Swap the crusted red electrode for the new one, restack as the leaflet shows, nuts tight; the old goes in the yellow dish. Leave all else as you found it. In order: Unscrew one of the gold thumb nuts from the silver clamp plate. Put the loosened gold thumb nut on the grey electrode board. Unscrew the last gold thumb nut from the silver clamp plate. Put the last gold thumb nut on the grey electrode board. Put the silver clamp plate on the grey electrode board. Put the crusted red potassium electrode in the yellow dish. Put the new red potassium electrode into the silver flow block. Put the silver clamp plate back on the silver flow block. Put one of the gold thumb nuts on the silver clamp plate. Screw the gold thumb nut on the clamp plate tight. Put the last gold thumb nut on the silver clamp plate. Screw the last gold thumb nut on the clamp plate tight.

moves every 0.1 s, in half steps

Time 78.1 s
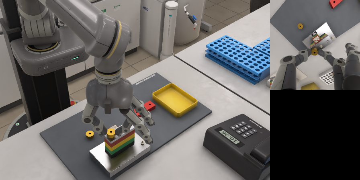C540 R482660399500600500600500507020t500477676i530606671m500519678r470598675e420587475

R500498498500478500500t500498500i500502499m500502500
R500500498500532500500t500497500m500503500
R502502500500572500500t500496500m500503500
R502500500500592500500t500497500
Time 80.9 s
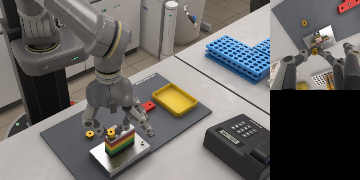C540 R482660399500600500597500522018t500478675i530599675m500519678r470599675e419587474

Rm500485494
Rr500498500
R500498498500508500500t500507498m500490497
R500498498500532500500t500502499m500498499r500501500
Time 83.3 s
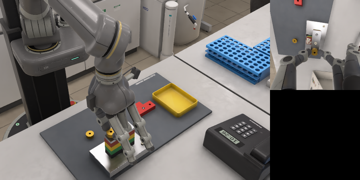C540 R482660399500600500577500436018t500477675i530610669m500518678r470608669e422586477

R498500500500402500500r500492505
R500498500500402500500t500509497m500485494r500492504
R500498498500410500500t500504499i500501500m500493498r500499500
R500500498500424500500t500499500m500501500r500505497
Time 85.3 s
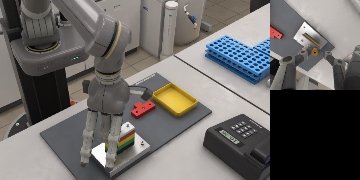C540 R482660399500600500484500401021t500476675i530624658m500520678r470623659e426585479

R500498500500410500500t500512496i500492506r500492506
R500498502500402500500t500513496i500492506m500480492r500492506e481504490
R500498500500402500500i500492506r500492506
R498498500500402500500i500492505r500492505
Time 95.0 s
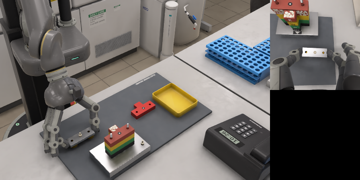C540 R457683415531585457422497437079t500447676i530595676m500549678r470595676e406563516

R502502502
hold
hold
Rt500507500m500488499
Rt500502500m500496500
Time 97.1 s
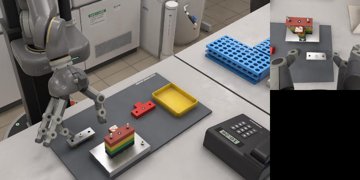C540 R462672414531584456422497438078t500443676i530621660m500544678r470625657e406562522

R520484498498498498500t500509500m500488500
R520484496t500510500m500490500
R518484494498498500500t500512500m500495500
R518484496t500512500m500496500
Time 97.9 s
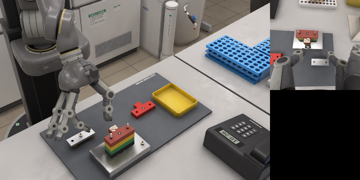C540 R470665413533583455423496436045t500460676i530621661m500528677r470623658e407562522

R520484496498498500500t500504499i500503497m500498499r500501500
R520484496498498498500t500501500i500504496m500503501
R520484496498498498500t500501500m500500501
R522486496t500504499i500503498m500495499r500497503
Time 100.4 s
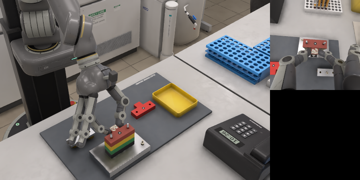C540 R482668410534581453424494435021t500476675i530615665m500520677r470615665e410564515

Ri500495503r500495503
R500498500i500496502r500496502
R498486500i500497502r500497502
R498472500i500492505r500492505
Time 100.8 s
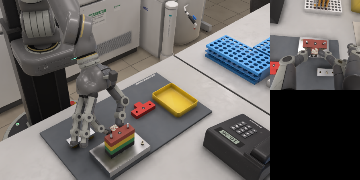C540 R482667410534582453424494435020t500476675i530609669m500520677r470609669e410564516

R500462502
R500460502i500495503r500495503
R505458506500498502500i500497501r500497501
R513458513500492504500
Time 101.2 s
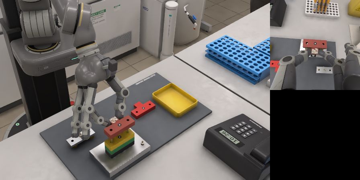C540 R482658411534582453425494435020t500476675i530602673m500520677r470602673e409563519

R535464531503480508500i500498501r500498501
R555476549505468514500i500496502r500496502
R567488556508456517500
R572496560510446517500
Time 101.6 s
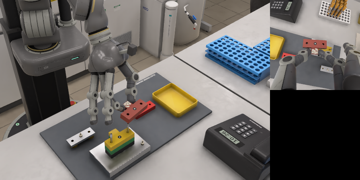C540 R493653421535586464442489419020t500476675i530598675m500520677r470598675e410563520

R568502558509442513500
R566504558509438511500i500498501r500498501
R565504556509434509500
R567506554509434505500
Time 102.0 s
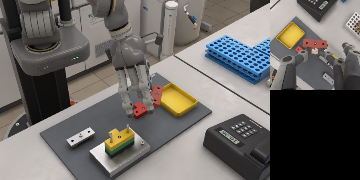C540 R507653434538591487486491401020t500476675i530596676m500520677r470596676e414565512

R565510554508434499500
R565514556508434495500e512528435
R563528554507438493500
R559546549507442489500
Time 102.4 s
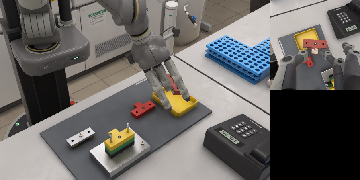C540 R520656446540591508529495405020t500476675i530596676m500520677r470596676e418571498

R546564540505450488500
R530572525505460488500
R515562513503474492500
R506542503501486494500
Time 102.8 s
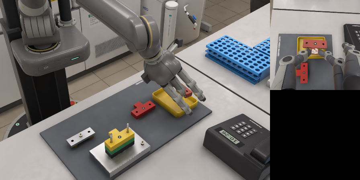C540 R529671454541587526562495421020t500476675i530596676m500520677r470596676e421579485

R500520502
R498508498
R500504500500500500500
hold
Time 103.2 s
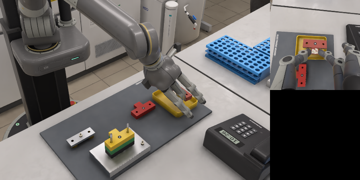C540 R529674454541587528564494423020t500476675i530596676m500520677r470596676e421581483

hold
hold
R496512502500498500500
R495526507500496500500
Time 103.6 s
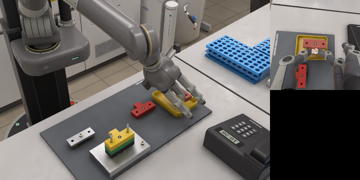C540 R529676455541587528565494424020t500476675i530596676m500520677r470596676e421581483

R496534504
R500532502500498498500
R500526500
R500518500500500500500
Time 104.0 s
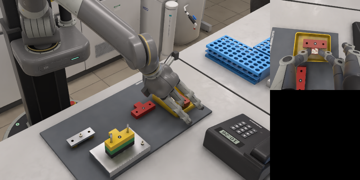C540 R529682455541586529566494425020t500476675i530596676m500520677r470596676e421583480

R500510500
hold
hold
hold
R500498500t500506498m500489497
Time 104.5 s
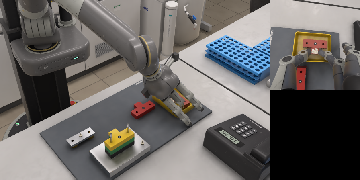C540 R529683455541587529565494425020t500476675i530596676m500520677r470596676e422583480

Rt500501500m500499500
R500498500t500498500m500501500
Rt500497500m500502500
Rt500496500m500503500
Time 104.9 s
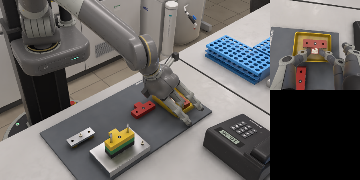C540 R529683455541587529565494425025t500474676i530596676m500522678r470596676e422583480

Rt500494500i500508496m500507500r500508496
Ri500517490r500517490
Rt500497500i500521487r500521487
R498496500t500497500i500519487m500504500r500519487
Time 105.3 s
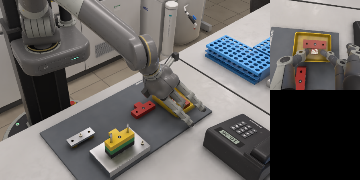C540 R529683455541587529565494425036t500469676i530607670m500528678r470607670e422583480

R498484500t500489500i500512490m500511500r500512490
R498472500t500486500i500507494m500514500r500507494
R490464499498500504500i500504496r500504496
R478466496495500511500
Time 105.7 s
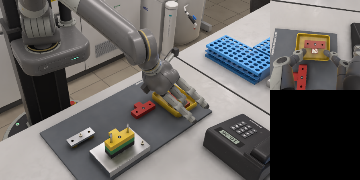C540 R528679455541587528565494425057t500459676i530623659m500539678r470623659e421581483

R459474494490500519500
R445486491483500530500i500501499r500501499
R441494489479502536500
R443496491477502538500
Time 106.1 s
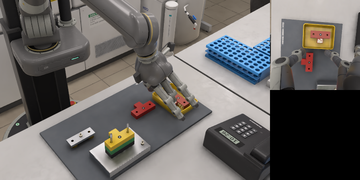C540 R517674453523596517565498424065t500455676i530624657m500543678r470624657e422576492

R443502489479500536500
R447506491483500532500
R461512493488500523500
R476516496491500515500
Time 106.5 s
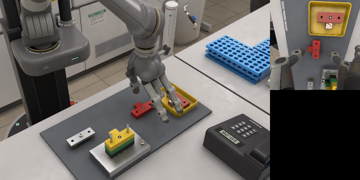C540 R505675450502600505565502424065t500455676i530624657m500543678r470624657e426573497

R488514497
R496506498
R498502500498500502500
hold
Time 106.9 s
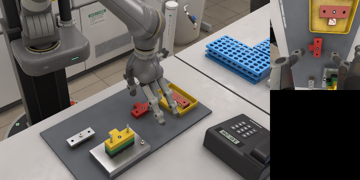C540 R504677450498600502565503424065t500455676i530624657m500543678r470624657e426573498

hold
R500500500
hold
hold
R500512500502500500500t500502500m500497500
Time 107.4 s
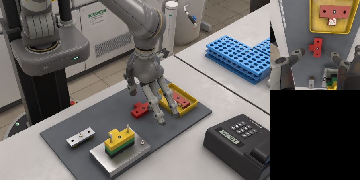C540 R504677450498600502565503424065t500455676i530624657m500543678r470624657e426573498

R500524500t500505500i500497503m500492499r500497503
R500530500500498500500t500502500i500500501m500498500r500500501
R500528502t500505499i500497503m500493499r500497503e499508486
R500522500t500505500i500501499m500496500r500501499e499506486
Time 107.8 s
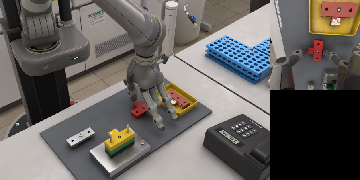C540 R504684450498600503565503424055t500459675i530622660m500537677r470622660e427575495

R500516498
R500508500t500504501m500496501
Rt500499501m500496501
Rt500501500m500500501
R500504500t500504499i500502498m500495499r500502498
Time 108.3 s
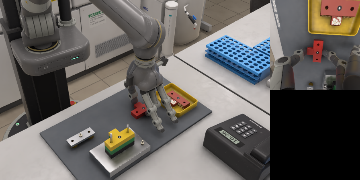C540 R504685450498600502565503424049t500461676i530621660m500534678r470621660e427575494

Rt500508498i500499501m500491497r500499501
Rt500509498i500494505m500488497r500494505
R496502500i500492506m500488497r500492506
R488498495t500509498i500491506m500487497r500491506
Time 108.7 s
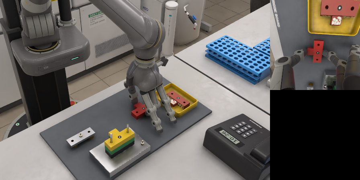C540 R503685450498600502565503424046t500463676i530614666m500533677r470614666e427575494

R479496490i500493505r500493505
R474496484i500492505r500492505
R472496482i500492505r500492505
R472498482
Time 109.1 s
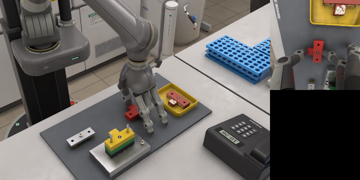C540 R498684446498600502565503424046t500463675i530605672m500533677r470605672e425574495

R476500484i500495503r500495503
R485500491
hold
hold
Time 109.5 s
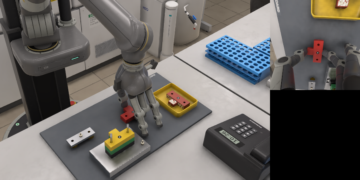C540 R495684445498600502565503424046t500463675i530601674m500533677r470601674e423574495

hold
Rt500507499i500499500m500490498r500499500
R500498500t500502500m500497500r500499500
Rt500499500i500501500m500501500r500501500
Rt500498500m500502500
Rt500497500m500503500
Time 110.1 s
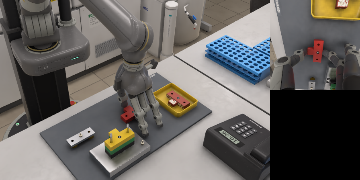C540 R495684445498600502565503424050t500462676i530602674m500535678r470602674e423574495

Rt500496500i500499500m500504500r500499500
Rt500491500i500508494m500510500r500508494
Ri500515490r500515490
Ri500519487r500518487
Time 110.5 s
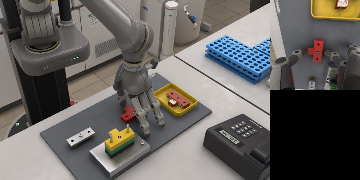C540 R495684445498600502565503424066t500454676i530612667m500544678r470612667e423574495

Ri500514489r500514489
R500496500t500496500i500509493m500504500r500509492
R500484500t500488500i500505496m500512500r500506495
R500470500500502500500t500485500i500503497m500515500
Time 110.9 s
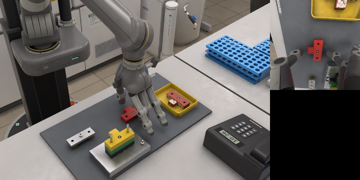C540 R495682445498600502565503424081t500447676i530622659m500551678r470623658e423573495

R500458500498512496500i500504496
R500450500493524495500
R498446500489542491500i500502498
R498448502487556485500
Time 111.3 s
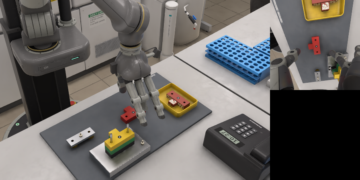C540 R495671444504600496545495411098t500438676i530624657m500560678r470624657e420569503

R498452502486562481500
R498454500488564479500
R500460498490564477500
R500470496492562475500
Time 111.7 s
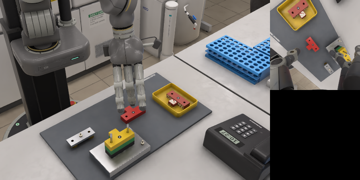C540 R495661444515597482495483402099t500438676i530624657m500560678r470624657e415564517

R502498498491562473500
R500528498493560470500
R500542500497556470500
R498544500497554468500
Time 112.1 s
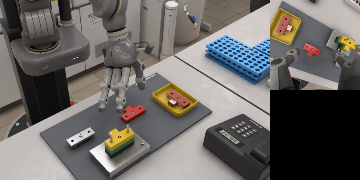C540 R496667443525592470449486415099t500438676i530624657m500560678r470624657e412562524

R498546502497550470500
R498546504499544472500
R500538502500530480500
R500526502499518486500
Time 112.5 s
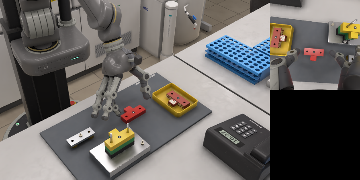C540 R496676443532587462426497433099t500438676i530624657m500560678r470624657e412562526

R500516502
R498508500500502498500
hold
hold
hold
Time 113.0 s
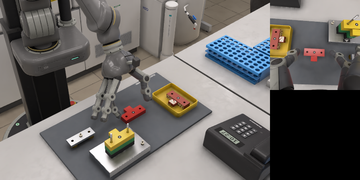C540 R496677444533586461424499435099t500438676i530624657m500560678r470624657e413562525

R500512500t500503500m500496500
R500524500500502500500t500507500i500496503m500491500r500497503
R500528500t500503500i500500501m500497500r500501500
R500524502t500505500i500497503m500494500r500497503
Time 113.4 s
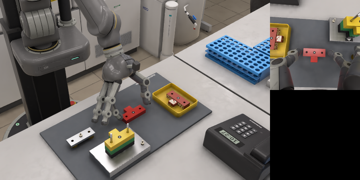C540 R496681444532586461424499435089t500442676i530623658m500554678r470624658e414562523

R498520500t500504500i500502498m500495500r500501499
R500516498t500509500
R500508500t500504500m500495500
R500504500t500501500m500498500
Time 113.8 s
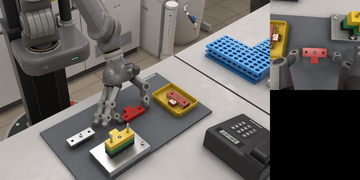C540 R496685444532586461424499435081t500446676i530624657m500551678r470622659e415563521

Rt500502500i500499502m500493500r500501499
R500500500t500506500i500496504m500487499r500497502
R500494500t500509500i500493506m500485499r500493506
R500490500i500493506r500492506
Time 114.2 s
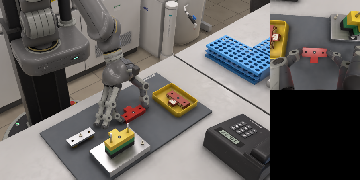C540 R496685444532586461424499435079t500446676i530621660m500548678r470617664e415563521

R500484500t500511499i500492506m500486498r500494505
R500480500i500492506r500495504
R500482500i500492506r500494504
R500488500i500492505m500485498r500496502
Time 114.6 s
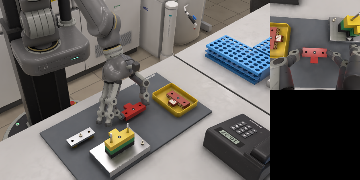C540 R496681444532586460424499435079t500447676i530612667m500549678r470609669e414562523

R500494500i500492505
Ri500492505
Ri500492504
hold
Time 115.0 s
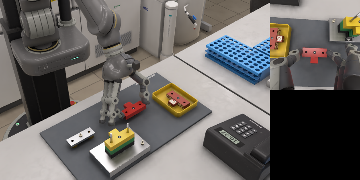C540 R496680444532586460424499435079t500447676i530602673m500549678r470602674e414562524

hold
R498482500i500496502
R498462496
R496440480
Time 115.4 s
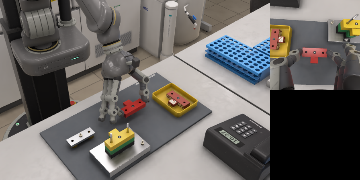C540 R495676443532586460424499435079t500447676i530596676m500549678r470602674e412562526

R492428459
R484428431
R480436411500498500500
R477450398
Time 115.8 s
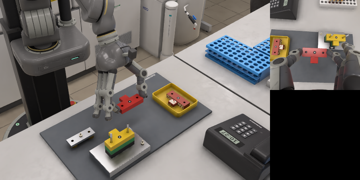C540 R493661430532586461424499435079t500447676i530595676m500549678r470602674e411562525

R474460392
R477470402
R480480417e499514446
R487496445
